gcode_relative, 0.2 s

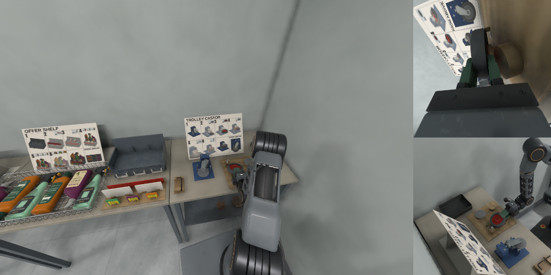R 468 -190 883, 95 -19 -26, -26 6 -96, 24. Base. Camera 22 141 1582, 74 -23 -63, -30 -96 0

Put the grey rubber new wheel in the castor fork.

G91 G1 X-2.3 Y0.6 Z0.6 A-0.4 B-1.4 C0.1 S18.5
